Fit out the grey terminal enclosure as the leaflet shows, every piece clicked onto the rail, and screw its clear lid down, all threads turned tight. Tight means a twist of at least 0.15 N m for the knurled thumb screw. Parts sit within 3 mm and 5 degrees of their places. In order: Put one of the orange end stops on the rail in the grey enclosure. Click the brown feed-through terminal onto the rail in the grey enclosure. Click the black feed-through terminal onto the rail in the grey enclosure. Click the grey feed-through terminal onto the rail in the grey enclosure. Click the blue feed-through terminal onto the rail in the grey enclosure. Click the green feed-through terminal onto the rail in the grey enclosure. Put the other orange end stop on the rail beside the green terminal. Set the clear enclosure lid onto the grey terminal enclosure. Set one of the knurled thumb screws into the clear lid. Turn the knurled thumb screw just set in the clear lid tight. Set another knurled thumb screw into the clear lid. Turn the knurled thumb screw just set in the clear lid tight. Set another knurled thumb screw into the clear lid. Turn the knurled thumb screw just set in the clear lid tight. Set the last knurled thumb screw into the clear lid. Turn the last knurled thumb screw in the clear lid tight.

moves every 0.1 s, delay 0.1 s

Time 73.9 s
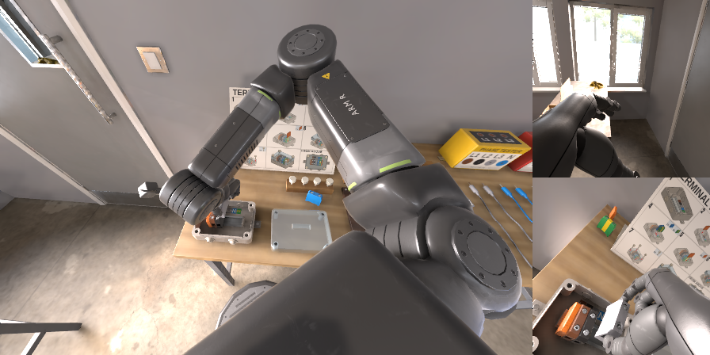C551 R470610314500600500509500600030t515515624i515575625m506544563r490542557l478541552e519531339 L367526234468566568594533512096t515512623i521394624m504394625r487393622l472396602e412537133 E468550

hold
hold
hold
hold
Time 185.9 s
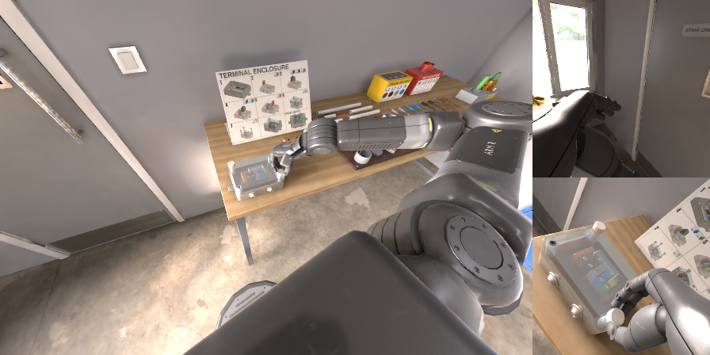C551 R514616351500600499438501579017t515530624i524563626m506561625r490543556l478542551e606551318 L367526234468566568594533512096t515512623i521394624m504394625r487393622l472396602e411537133 E468550

R500500500501551499500e460491534
R500501501501554499500
R500500501501556499500e442491538 Le502500499
R500500501501556498500
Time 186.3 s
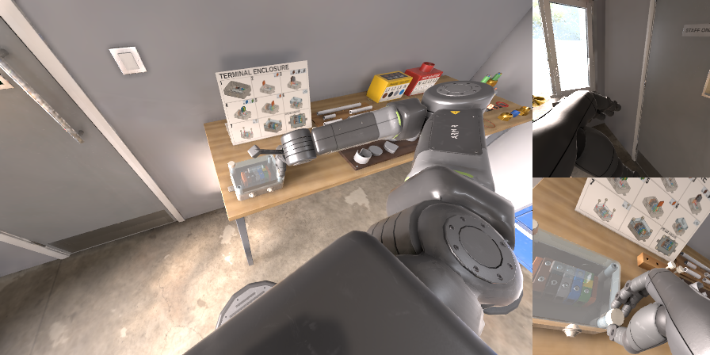C551 R514616351499600499507501600017t515530624i524562626m506560625r490543556l478542551e592548331 L367527234468566568594533512096t515512623i521394624m504394625r487393622l472396602e412537134 E468550

R500500501501541498500
R499500501500519499500i498490497m500495498
R500500501
hold
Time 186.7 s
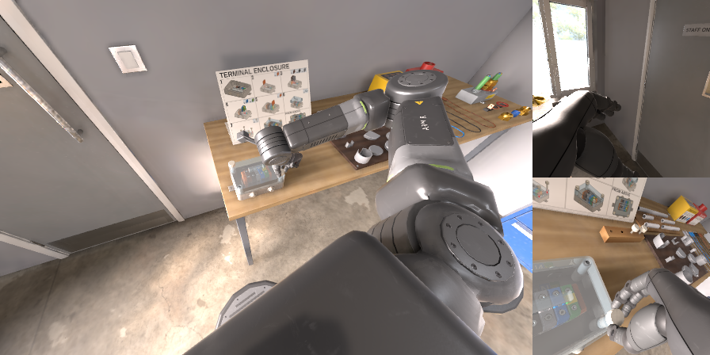C551 R515616351500600500551500586017t515530624i524562626m506561625r490543556l478542551e577547339 L367526234468566568594533512096t515512623i521394624m504394625r487393622l472396602e412537133 E468550

hold
R500500501500498499500t502510497i498494498m500496499
R500500501500496499500t500502500i500498500m500499500
R500500502500489500500t500499500i500501500m500501500
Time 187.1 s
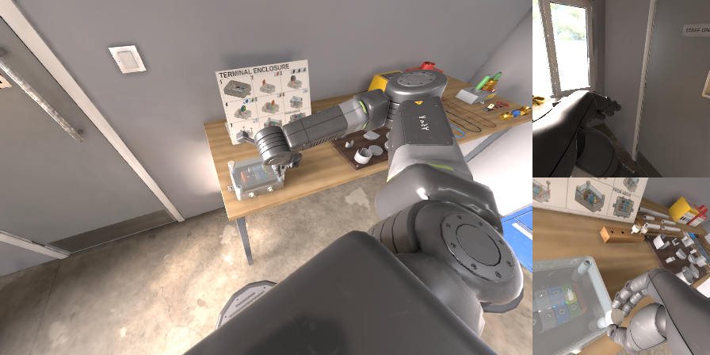C551 R514616351500600500550500587017t516529624i524563626m506561625r490543556l478542551e576547340 L367526234468566568594533512096t515512623i521394624m504394625r487393622l472396602e412537133 E468550

R500500502500480500500t500499500i500501500m500502500e517497492
R500500501500466500500t500498500i500502500m500503500 Le497503501
R500500501499454500500t500498500i500503500m500503500
R500500501499448500500t499496500i500506500m500505500r500499502l500499501
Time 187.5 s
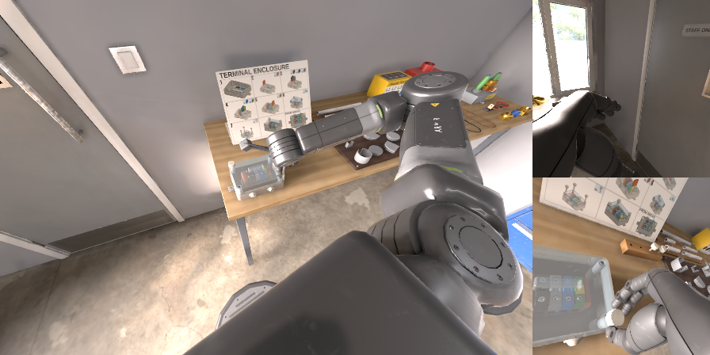C551 R514616351501600500516500599022t516527625i524564626m506563625r490543556l478542551e583546336 L367526234468566568594533512096t515512623i521394624m504394625r487393622l472396602e412537133 E468550

R500500501500446501500t499498500i500504500m500505500r500497503l500498505
R499500501500449501500r500498506l500499504
R499499502500452501500r500499504l501498504
R499499502500456501500l501499504
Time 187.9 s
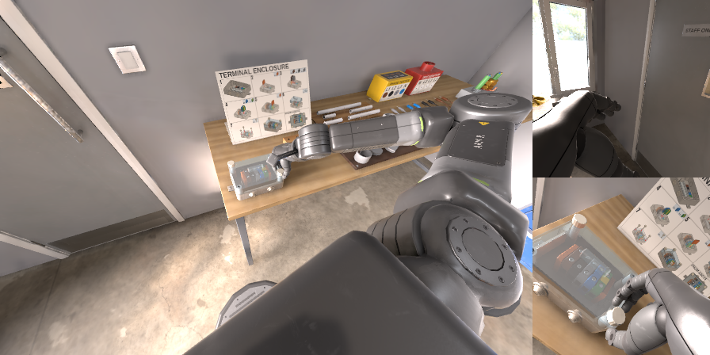C551 R514616351501600500446501584029t515524625i524569626m506568625r490540560l478540555e602549323 L367526234468566568594533512096t515512623i521394624m504394625r487393622l472396602e411537134 E468550

R499499502500460501500i499500499r500500502l501499504
R499500501499462501500r500500502l500501503
R499500501499463501500r500500502l500500502
R499499501500462501500r500500502l500500501
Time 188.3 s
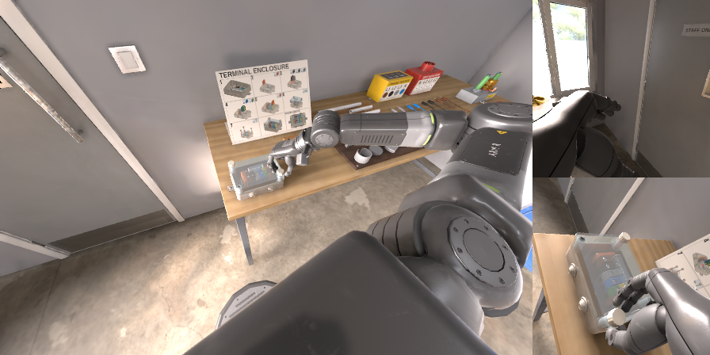C551 R514616351501600499409501541029t515524625i523569625m506569625r490540563l479539559e607551317 L367526234468566568594533512096t515512623i521394624m504394625r487393622l472396602e411537134 E468550

R499499501501461501500r500500502
R499499501500459500500r500500502
R499500500500454500500
R498500500499449500500
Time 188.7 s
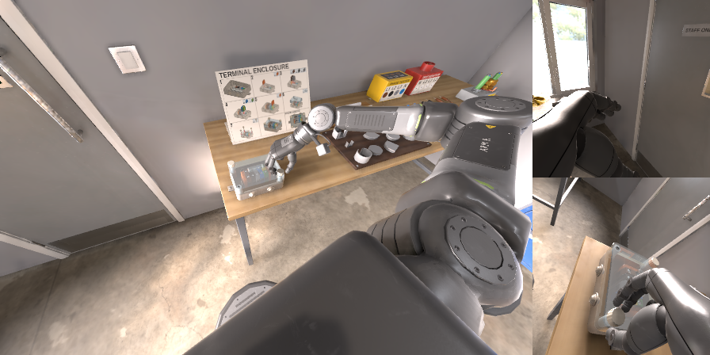C551 R514616351501600500401501487029t515524625i523569625m506569625r490540565l478539559e604550321 L367526234468566568594533512096t515512623i521394624m504394625r487393622l472396602e411537134 E468550

R499500500499446500500
R499499500500445500500
R499499499500445501500e460497526
R499500499500446500500
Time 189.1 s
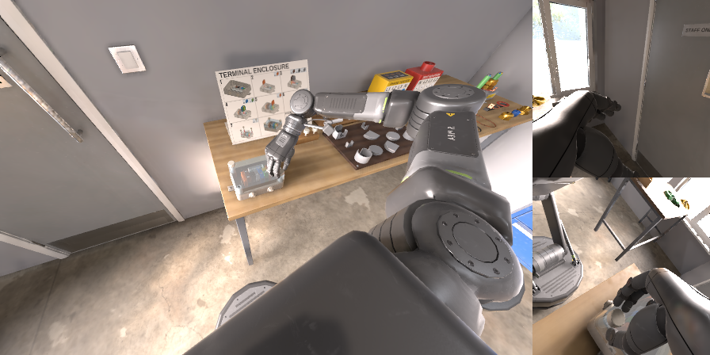C551 R514616351500600500438500422029t515524625i523569625m506569625r490540566l478539559e591550332 L367526234468566568594533512096t515512623i521394624m504394625r487393622l472396602e411537133 E468550

R500500501500446500500
R500500501500446499500e458495518
R500500501500446499500
R500499501500451499500e467492510
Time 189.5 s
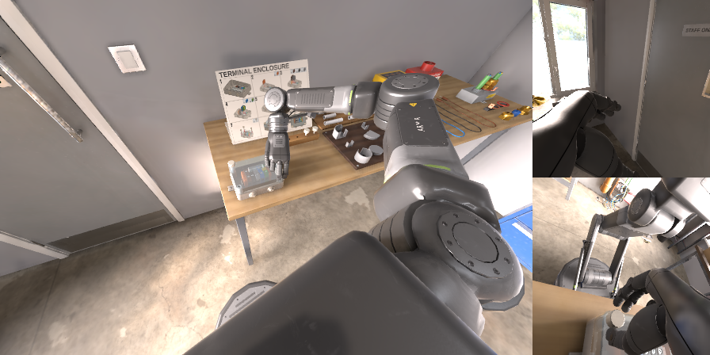C551 R514615350500600500510500400029t515524625i523569625m506569625r490540566l478539559e574548340 L367525233468566568594533512096t515512623i521394624m504394625r487393622l472396602e411537133 E468550

R501500500500470499500
R501500500500488500500
R501501501500498500500
hold
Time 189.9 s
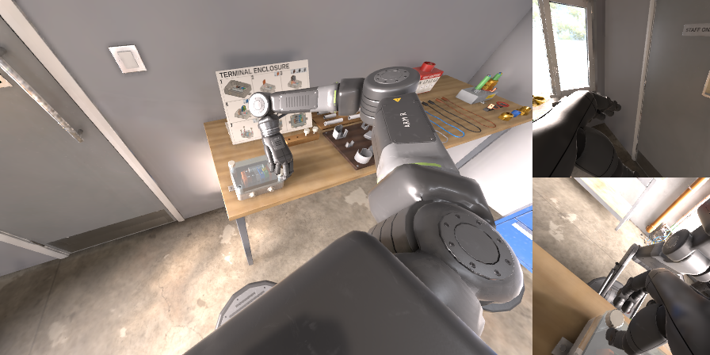C551 R514616350500600500545500411029t515524625i523569625m506569625r490540566l478539559e566547343 L367526234468566568594533512096t515512623i521394624m504394625r487393622l472396602e412537133 E468550

Rt500502499i500501500
R500499500500501500500t500507499i500496500m501495500
R500499500500502500500t500506500
R500500501500502500500t500499500m500495500
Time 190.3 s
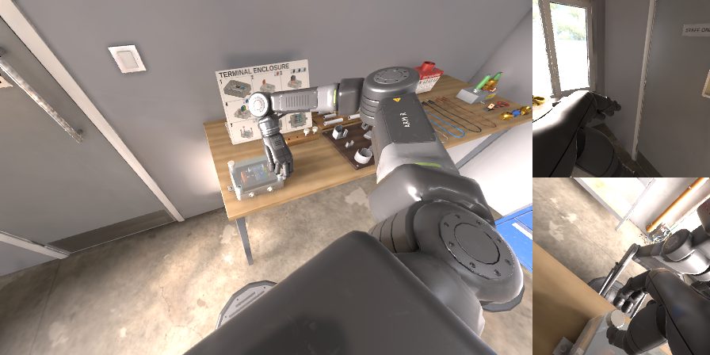C551 R514616350500600500544500410025t515527624i523567625m506566625r490540566l478539559e566547343 L367526234468566568594533512096t515512623i521394624m504394625r487393622l472396602e412537133 E468550

R500500501500502500500i500496500m500495500
R500500500500502500500m500495500
R500499500500503500500i500496500m500495500
R500500501500508500500i500496500m500500499
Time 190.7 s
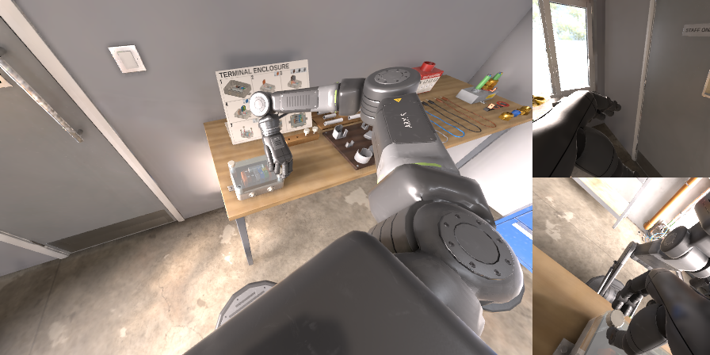C551 R514616350500600500542500409022t515525624i523563625m507561626r490540566l478539559e566547343 L367526234468566568594533512096t515512623i521394624m504394625r487393622l472396602e411537133 E468550

R500500501500517500500i500496500m500501499
R500500501500530500500t500503500i500499500m500497499
R500500502500543500500t501508499i499498499m500494499r500500499l501500499e528501491
R499500502500551500500t501509499r500500497l501500497
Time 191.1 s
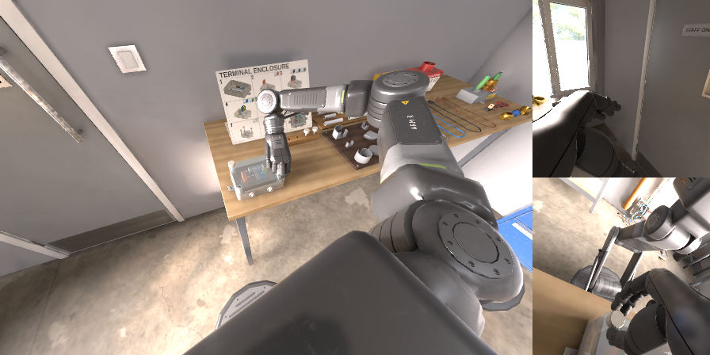C551 R514616350501600500511500401020t515526624i524561626m507561625r490540566l478539559e570548342 L367526234468566568594533512096t515512623i521394624m504394625r487393622l472396602e412537133 E468550

R499500501501554500500t501509498i499496499m499493498
R500500501501555500500t501509497i499495498m499493497r500500497e544501478
R500500502500555501500t501511497i499494498m499492497r500500497l501501497
R500500502500554501500t501512497
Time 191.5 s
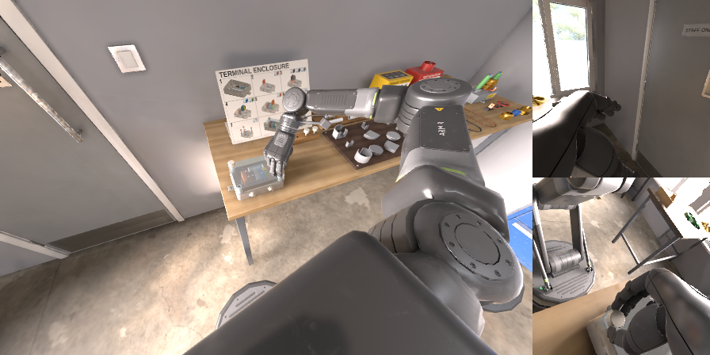C551 R514616351501600500439501421018t515527624i523561625m506560626r490540562l479539556e585549335 L367526234468566568594533512096t515512623i521394624m504394625r487393622l472396602e411538133 E468550

R501500502500554500500t501513497i499494498m500492496r500500497
R501500502501551500500r500500497l500500498
R501500502501547500500m500491496l500500498
R501500501500542500500r500501498
